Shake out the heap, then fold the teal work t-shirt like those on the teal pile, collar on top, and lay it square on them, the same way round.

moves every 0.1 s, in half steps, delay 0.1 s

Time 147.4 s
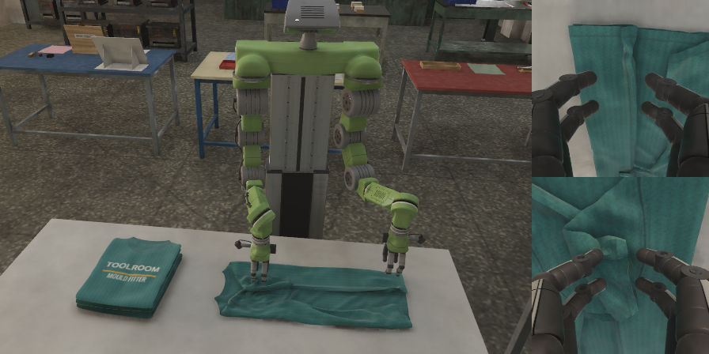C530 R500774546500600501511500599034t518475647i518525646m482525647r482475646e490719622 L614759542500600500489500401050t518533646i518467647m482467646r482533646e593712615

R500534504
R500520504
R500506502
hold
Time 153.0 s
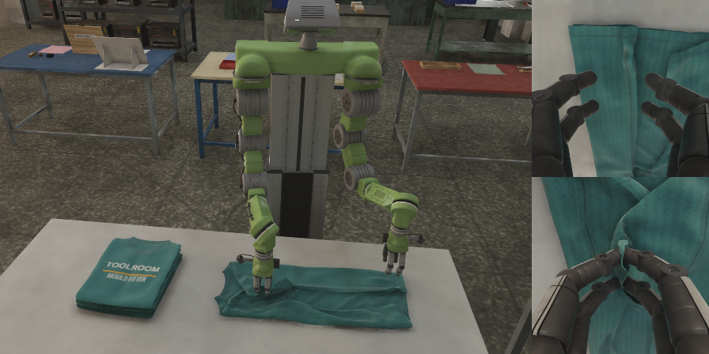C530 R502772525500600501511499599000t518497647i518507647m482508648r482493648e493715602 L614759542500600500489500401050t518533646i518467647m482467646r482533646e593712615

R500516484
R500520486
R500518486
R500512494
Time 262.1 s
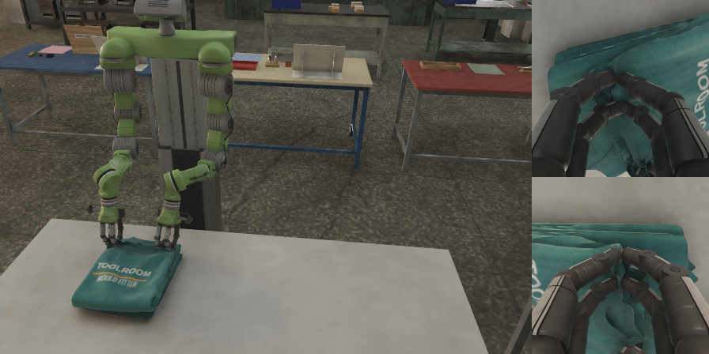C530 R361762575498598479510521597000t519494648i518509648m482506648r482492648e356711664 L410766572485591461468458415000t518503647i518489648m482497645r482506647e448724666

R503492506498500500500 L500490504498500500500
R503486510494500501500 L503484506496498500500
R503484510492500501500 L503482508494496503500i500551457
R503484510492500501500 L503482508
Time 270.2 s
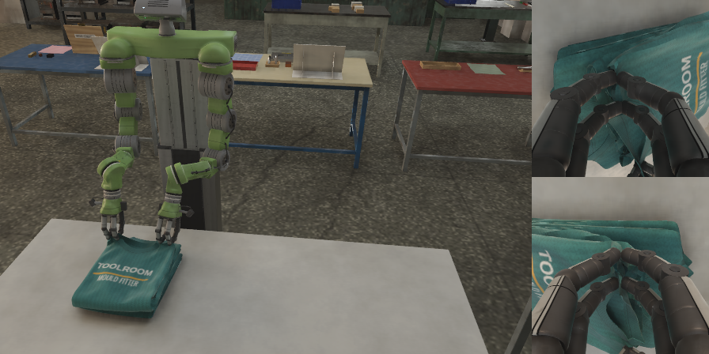C530 R361757577497595470510531595000t519494648i518509648m482507648r482491648e356712672 L411759573484588455471452417000t519502646i518489648m482497645r482506647e450724670

R503476514486494502500 L505470508490500503500
R503480512484496502500 L505476510492500503500t499467475i500552457
R503482512484496500500 L503478510492498503500
R503486514486494500500i500450458 L503484510492498501500
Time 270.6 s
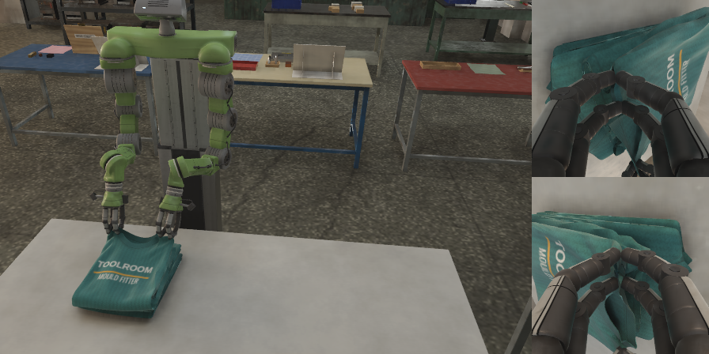C530 R362752579497591459506541591000t519494648i518509648m482506648r482491648e355713679 L412753575482584449473446420000t519501646i518489648m482497645r482506647e451724674

R502490516486494502500 L503488512492498503500
R504494516486496502500 L505492512492498503500
R504496516486496500500 L503496514492498503500
R504498518486494500500 L503496512492498503500
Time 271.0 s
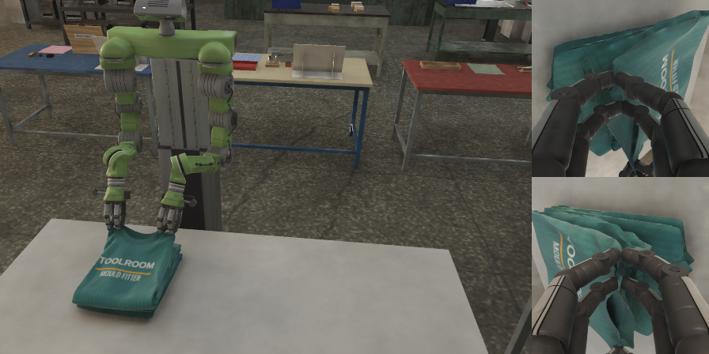C530 R363749582498587450503550587000t519494648i518508647m482506648r482491648e354714687 L413751576482581444475442423000t519500645i518490648m482497645r482506647e453724678

R502502520486494500500m500451457 L503500514492498503500
R504502520484494500500 L506502515492498503500
R504504520484494500500 L506506517492498501500
R504508522486494500500 L506506517490498501500
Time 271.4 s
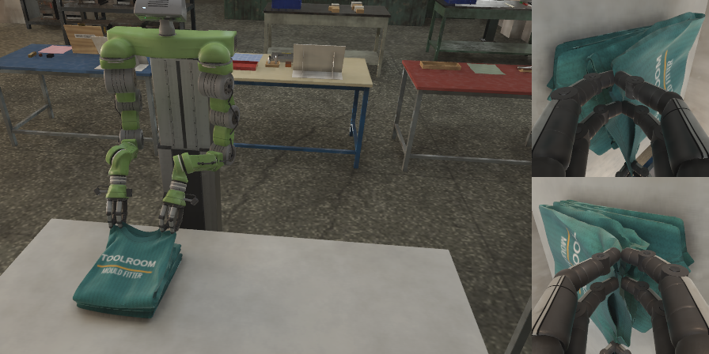C530 R363750585501581441499559581000t519493648i518508647m482506648r482491648e353715696 L413751579481578440477437426000t519500645i518490648m482497645r482506647e456724683

R505510524486494500500 L506508517490498503500
R505514524486494500500 L504512520492498503500
R504514522486494500500 L504512518492498503500
R502508514 L503508512
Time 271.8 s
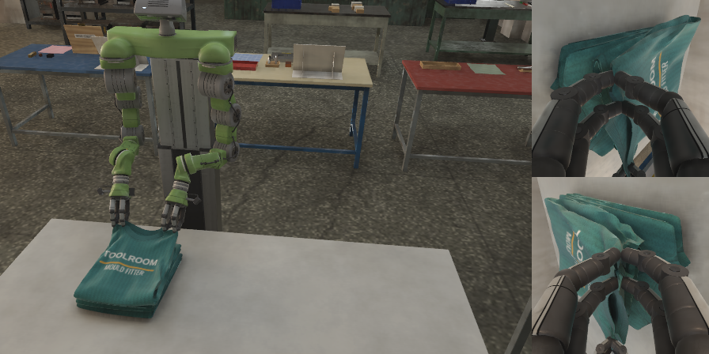C530 R364752589504575434496566575000t519493648i518508647m482506648r482491648e352715706 L414752582481573435479432430000t519500645i518490648m482497645r482506647e459724690

R501502506
hold
hold
hold
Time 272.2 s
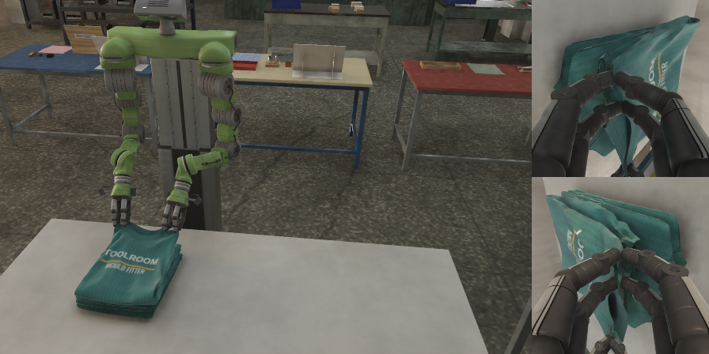C530 R365753591505572431495569572000t519493648i518508647m482506648r482491648e351715710 L415753583480572433480431431000t519500645i518490648m482497645r482506647e461723692

hold
hold
hold
L500500502
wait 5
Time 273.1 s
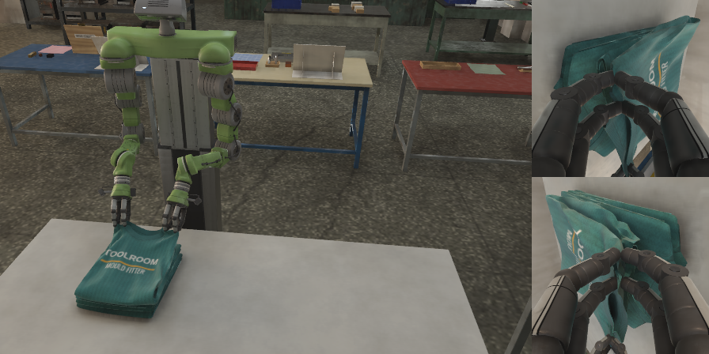C530 R365753590505572431495569572000t519493648i518508647m482506648r482491648e351715710 L415753583480572433480431431000t519500645i518490648m482497645r482506647e461723693

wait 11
R500508504 L500508502
R499518506 L500518504
R497522506 L499522506
R497522506498500500500 L499522506
R499524506 L499522506
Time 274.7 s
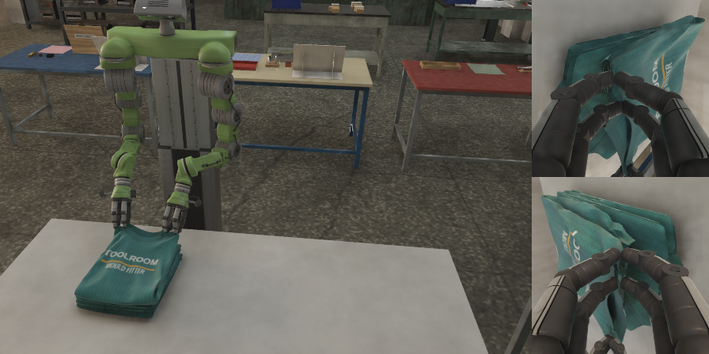C530 R364756591505572431495569572000t519493648i518508647m482506648r482491648e351715711 L414756584480572433480431431000t519500645i518490648m482497645r482506647e461723693

R499524506 L499520506
R498522504 L501520506
R498522504 L500522504
R498520504 L500522504
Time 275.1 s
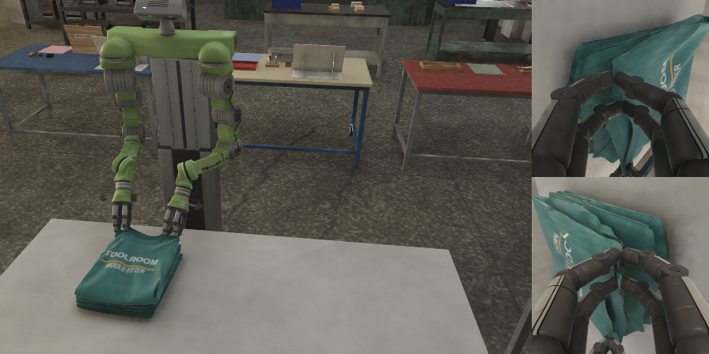C530 R364761592505572431495570572000t519493648i518508647m482506648r482491648e351716712 L414761585480572433480431431000t519500645i518490648m482497645r482506647e462723694

R499522506 L498522504
R499522506 L500522504
R498520504 L500520504
R498512502 L500512504
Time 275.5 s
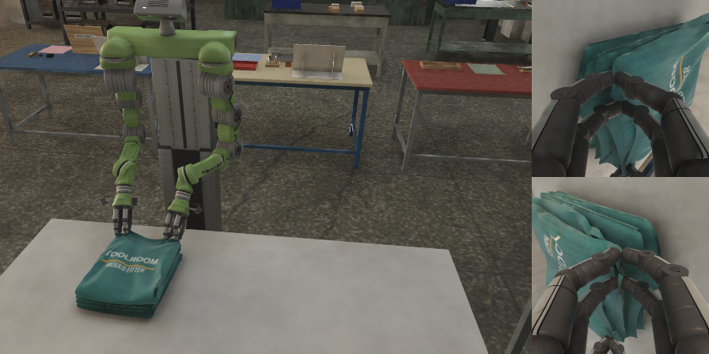C530 R364766593505572431495570572000t519493648i518508647m482506648r482491648e351716713 L414766585480572433480431431000t519500645i518490648m482497645r482506647e462723695

R500506502
hold
hold
hold
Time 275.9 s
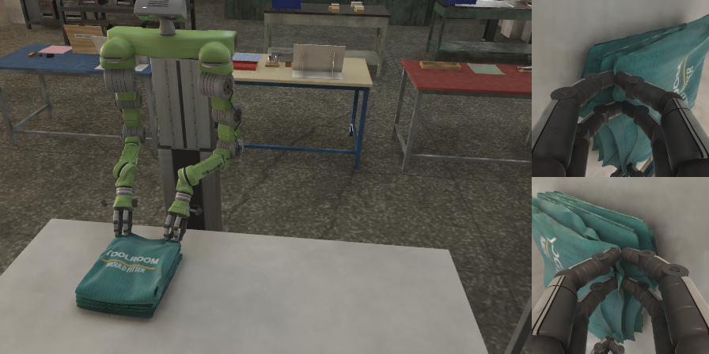C530 R364767593505572430495570572000t519493648i518508647m482506648r482491648e351716713 L414768586480572433480431431000t519500645i518490648m482497645r482506647e463723695

hold
hold
hold
R500502500
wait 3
R498500504502502500500 L500500504
R497500506 L499502506
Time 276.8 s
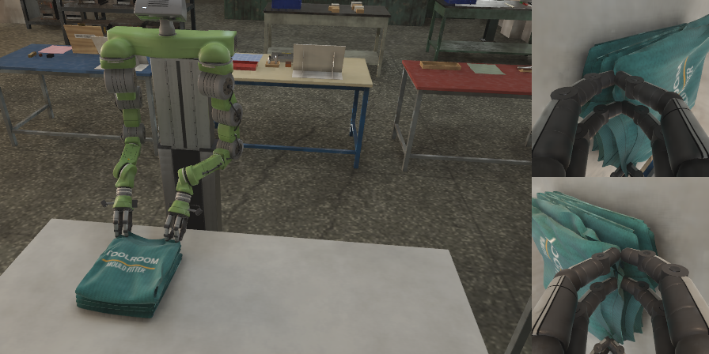C530 R364768593504572431495570572000t519493648i518508647m482506648r482491648e351716712 L414768586480572433480431431000t519500645i518490648m482497645r482506647e463723695

R497500508502504500500 L499502508
R497500508502504502500 L499502510
R497500506
R498500504502502500500
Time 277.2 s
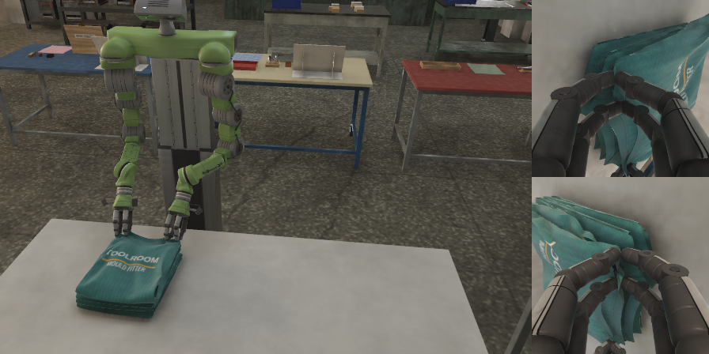C530 R363768594502573431497569573000t519493648i518508647m482506648r482491648e351716713 L414768587480572433480430431000t519500645i518490648m482497645r482506647e464723696

hold
R500500500500500500500
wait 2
Rt499538472i500451459m500452458 Lt499469476i500550458m500543463r500455461
Rt500528481i500461473m500463472r500538472 Lt499479485i500540472m500532476r500465474
Rt500506494i500488492m500489492r500513491 Lt499502497i500514491m500506494r500491493
Rt500489498i500509499m500511499r500492498 Lt499518502i500493498m500485501r500511500
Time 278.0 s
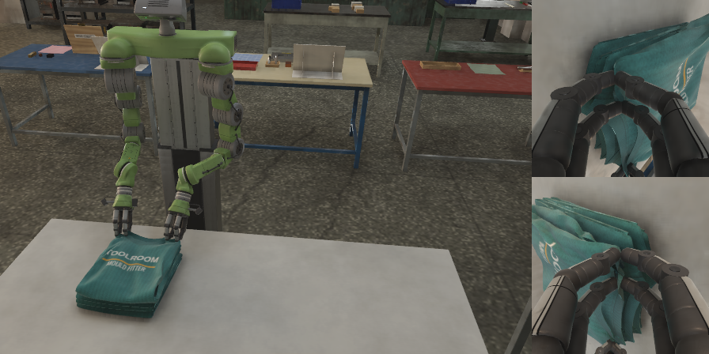C530 R363768594502573432497568573000t519493648i518508647m482506648r482491648e351716713 L414768587480572433480430431000t519500645i518490648m482497645r482506647e464723696

Rt500487499i500513500m500515500r500489499 Lt499520502i500489498m500482501r500514500
Rt499486500i500515501m500516500r500488500 Lt500518502i500487499m500482502
Rt500494501i500508501m500513501r500493501 Lt500507501i500489501m500488502r500507501
Rt500499500i500502500m500510501r500498500 Lt500500501i500494501m500491502
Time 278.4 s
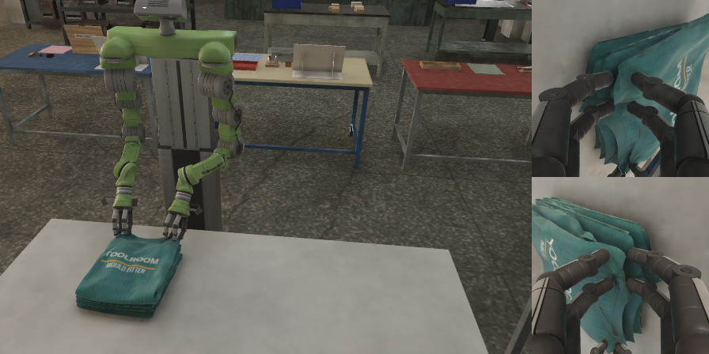C530 R363768594502573432497568573022t519480646i518518646m482515645r482482646e351716713 L414768587480572433480430431022t518520646i518483645m482485645r482518646e464723696

Rt500502500m500509501 Lt500497500m500492502
Rm500508502r500501500 Lm500492502
Li500498502m500492503
Li500499502m500492503
Lm500492503
Rm500507502 Li500500501m500492503
Rm500506503 Lm500491503
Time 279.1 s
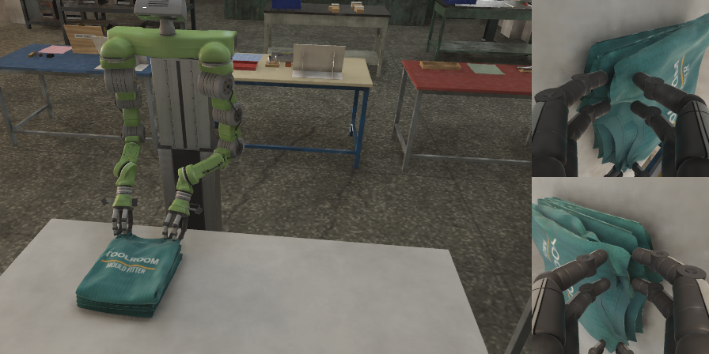C530 R363767595502573432498568573025t518480646i518520646m482520646r482480646e351716713 L414767588480572433480430431025t518520647i518479647m482481646r482520647e464723696

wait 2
Lm500490502
R500504500 Li500500499
R500504502506502501500 L500504504506498497500
R501504508512504501500 L501504508512496497500i500501499
R501504512516504500500 L501504512516496496500
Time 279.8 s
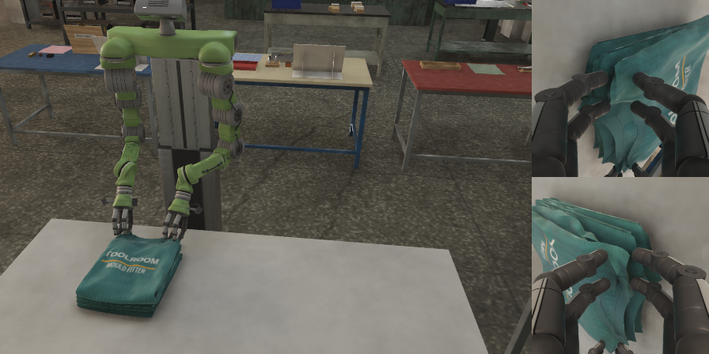C530 R363768595502575434498566575025t518480646i518520646m482519647r482480646e351716713 L414767588481573435480432429025t518520647i518479647m482481646r482520647e464723696

R500502514516504500500 L504504516515496494500m500489502
R500502518516506500500 L504504520515496494500
R500502520516506500500m500509502 L504504520517494494500
R500502522516504500500m500508502 L504504522518494496500m500488503
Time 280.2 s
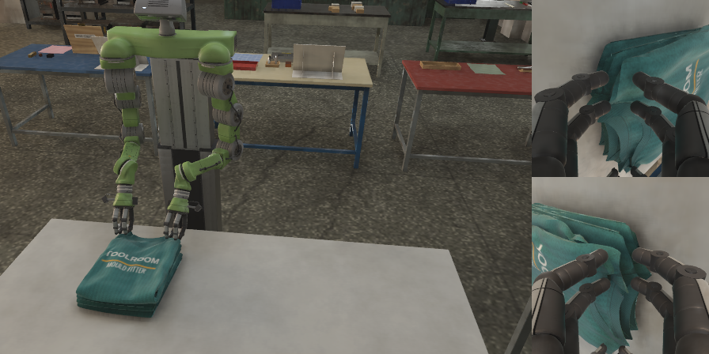C530 R363768598499582442501558582025t518480646i518520646m482521647r482480646e351716710 L414768591485580442481440422024t518520647i518480646m482482646r482520647e463723694

R500498522514504500500m500502500 L505502524516494496500m500487503
R501496524512506501500m500495499 L505500526514494497500m500492502
R501496528512506499500m500494498 L505498528514494497500m500504499
R501498528512504499500 L507496527514494497500m500508498
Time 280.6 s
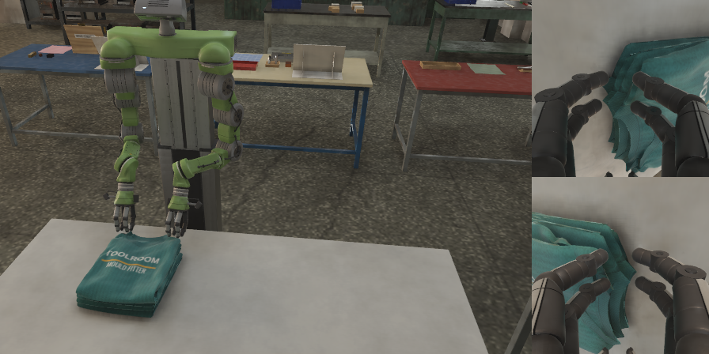C530 R363768604497587451504549587025t518480646i518520646m482524648r482480646e350715710 L416768596490587451484450415024t518520647i518480646m482471649r482520647e462723692

R499496526510504499500 L507494527512492497500m500508498
R497492525506504501500m500499500 L509492525
R496488523 L509488523502496500500
R496482521500502500500 L511482523
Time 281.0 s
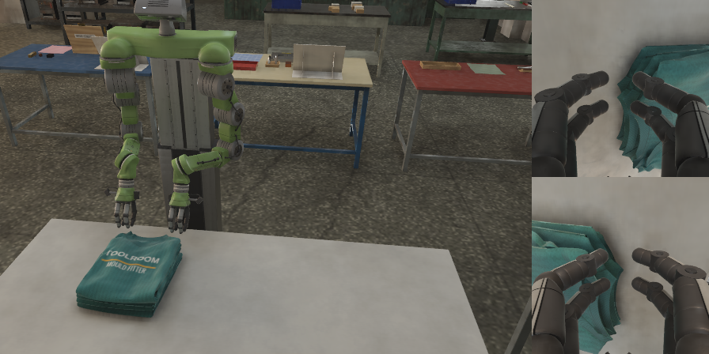C530 R362767609496590456507544590025t518480646i518520646m482521647r482480646e350713712 L417767602493590456487456411024t518520647i518480646m482479647r482520647e463723692

R494478521500504500500 L513478523500496500500m500501500
R492474519 L512476521502496500500
R492472517500502500500 L512474519502496500500
R490472515 L512472515500496500500
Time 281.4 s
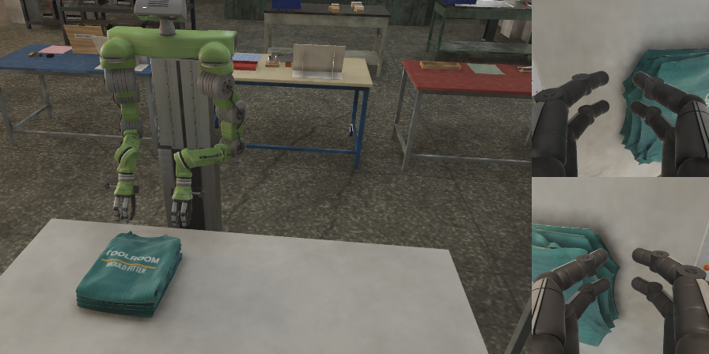C530 R361762613496590456508544589025t518480646i518520646m482520647r482480646e349711716 L420762606494590456489456411024t518520647i518480646m482480647r482520647e466721696

R489474513500502500500 L513474513
R489476513 L513474511
R491476513498500500500 L513474509498500500500
R489476513496500500500 L515476508496500500500
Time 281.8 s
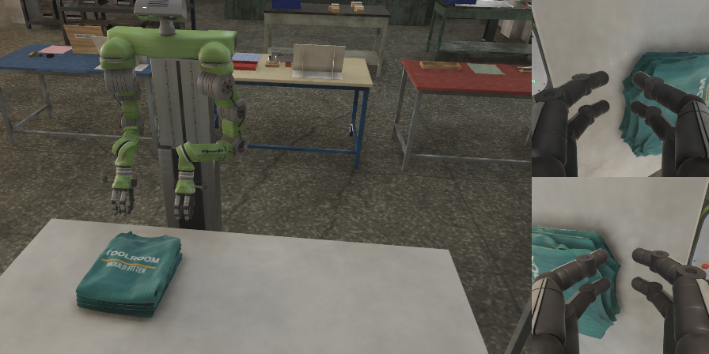C530 R359756616495590456510544589025t518480646i518520646m482520647r482480646e349709719 L423756609495590456491456411024t518520647i518480646m482480647r482520647e467720698

R487474511 L515476510
R487474511498500500500 L515476508496500498500
R487474511496500500500 L515474506
R485474510 L517474506496500500500
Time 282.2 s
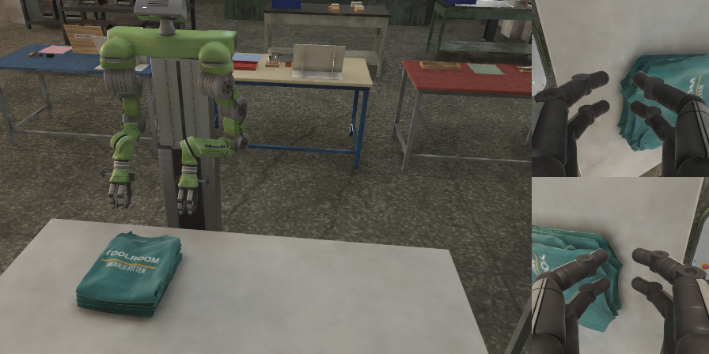C530 R356751619495589454509547588025t518480646i518520646m482520647r482480646e350707723 L426751611495588453490453412024t518520647i518480646m482480647r482520647e469718701

R485474508498500502500 L517474506
R485474508498500502500 L517474504498498500500
R485472508496500500500 L517472504498498500500
R483472506 L518472502496500500500e500484516
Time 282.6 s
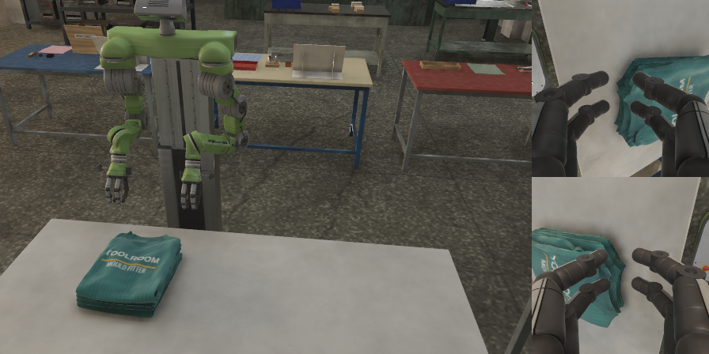C530 R353745620495587452509548587025t518480646i518520646m482520647r482480646e352705726 L429745612495587452491452413024t518520647i518480646m482480647r482520647e469717704

R484474504498500500500 L516474502e498484516
R490484503 L510484501
R496496502498500500500 L504494500
Re500556486
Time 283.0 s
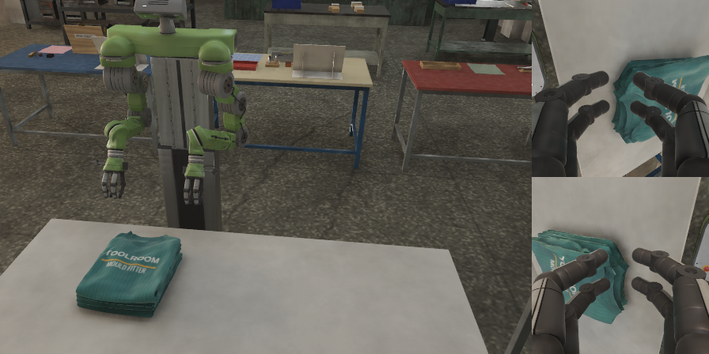C530 R350741621495587450509550586025t518480646i518520646m482520647r482480646e355702727 L432741612494587451491450414024t518520647i518480646m482480647r482520647e468714707

Re500556484
Re500556482
Re500556482
Re500556482
Re500556482 L500502498
Re500556482
Re500556482
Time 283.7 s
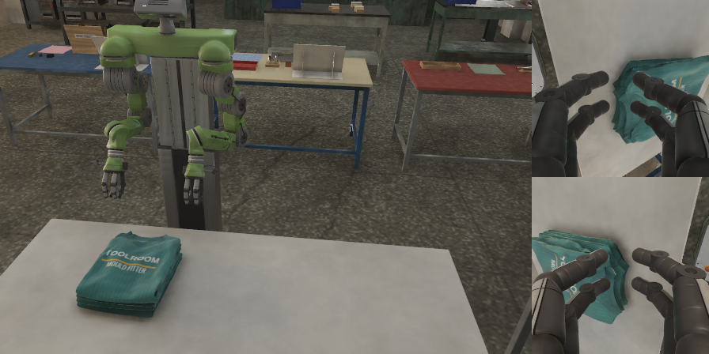C530 R350741621495586450509550586025t518480646i518520646m482520647r482480646e356702728 L432741612494587451491450414024t518520647i518480646m482480647r482520647e468714707

Re500556482
Re500556482
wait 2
R498494502t500494500i500506500m500506500r500494500 L504494504t500506500i500495500m500494500r500506500
R495488507t500488500i500511500m500511500r500488500 L507488507t500511500i500489500m500489500r500511500
R495486511t500484500i500516500m500516500r500484500e507504505 L509486509t500516500i500484500m500484500r500516500e503488514
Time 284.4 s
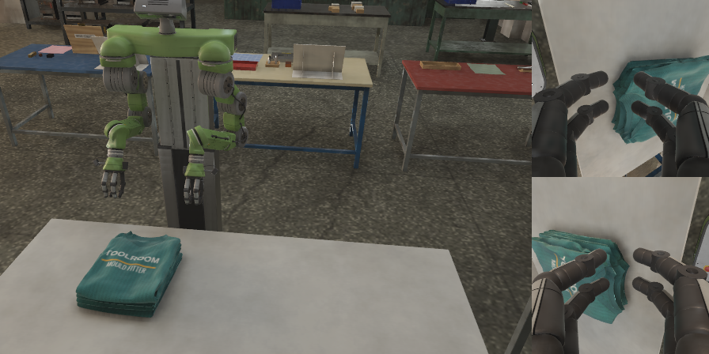C530 R350740622495586450509550586031t518477646i518523647m482523647r482477647e356702728 L433740613494587451491450414030t518523647i518478646m482477647r482523647e468714707

R495486511t500483500i500518500m500518500r500482500e504510504 L509486509t500517500i500482500m500482500r500518500e504486516
R495486511e506508503 L509486509t500512500e503488514
R495486511 L509486509i500492500
R495486511 L509488507
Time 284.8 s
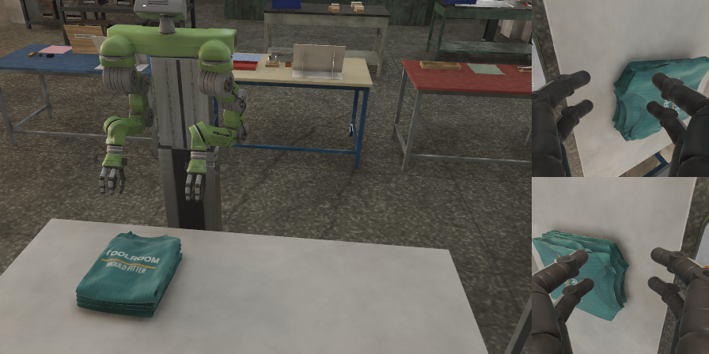C530 R349737624495586450509551586067t518458647i518541647m482541647r482459647e357703729 L435737615494587450491450414067t518542647i518459647m482459647r482541647e469712710

R495486509e506502503 L509488507
R495486509e506504501 L509486507
R495486511e508502501 L509486509
R495486511e508500501 L507486509
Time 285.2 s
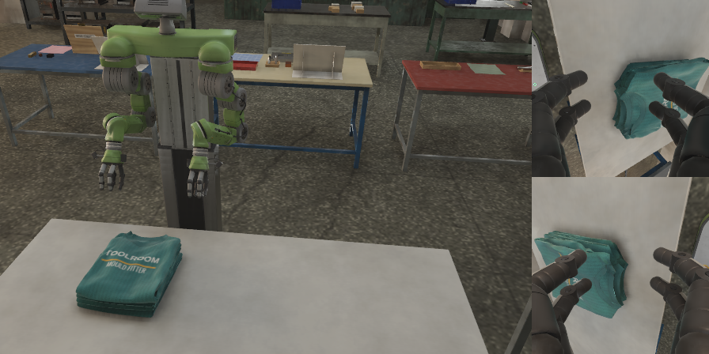C530 R348734626495586450509550586070t518457646i518543647m482543647r482457647e359703731 L436734616494587450491450414069t518542647i518457647m482458647r482542647e468711712

R495488509e508502501 L507486507
R496492504e504502500 L504492504
L502498502e503492508
hold
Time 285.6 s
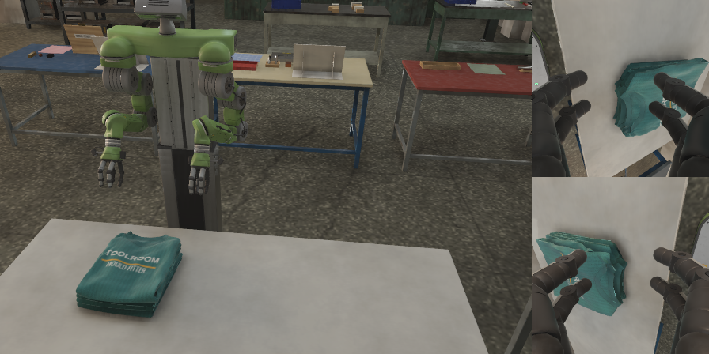C530 R347732628495586450509550586070t518457646i518543647m482543647r482457647e361703731 L438732618494587450491450414070t518542647i518457647m482458647r482542647e468710713

hold
hold
hold
hold
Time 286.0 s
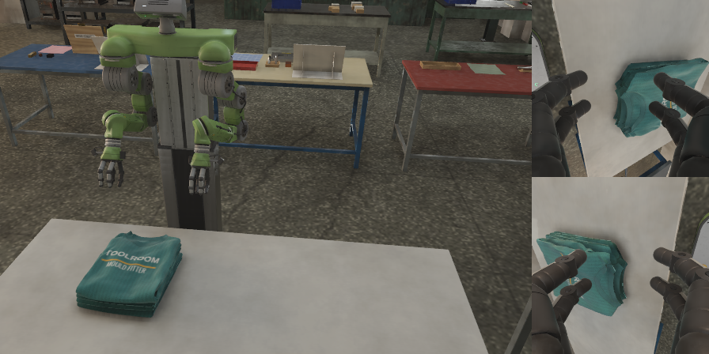C530 R347732628495586450509550586070t518457646i518543647m482543647r482457647e361702731 L438732618495587451491450414070t518542647i518457647m482458647r482542647e468709714

hold
R500500498
hold
hold
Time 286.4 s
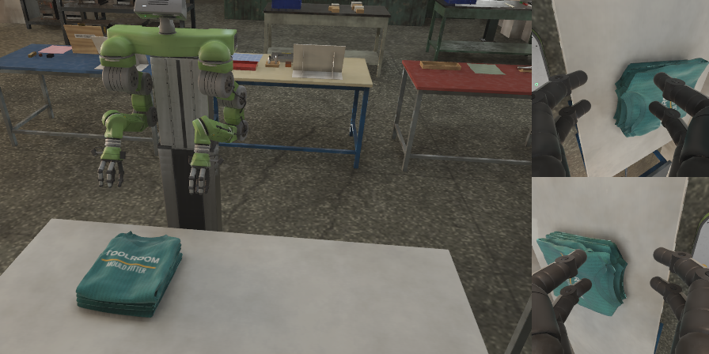C530 R347732628495586450509550586070t518457646i518543647m482543647r482457647e361702731 L438732618495587451491450414070t518542647i518457647m482458647r482542647e468709714

hold
hold
hold
hold
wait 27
done
